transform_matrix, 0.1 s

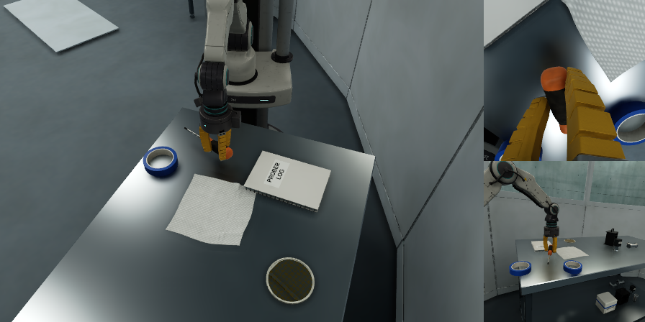R 525 -37 810, 5 -1 -100, 79 -61 5, 38. Camera 1259 60 1560, -68 -3 -73, -3 100 -1
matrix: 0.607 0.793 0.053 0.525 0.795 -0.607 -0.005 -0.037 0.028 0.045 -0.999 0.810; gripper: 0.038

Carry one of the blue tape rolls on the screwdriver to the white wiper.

matrix: 0.623 0.754 0.211 0.545 0.774 -0.632 -0.026 -0.050 0.113 0.180 -0.977 0.834; gripper: 0.029
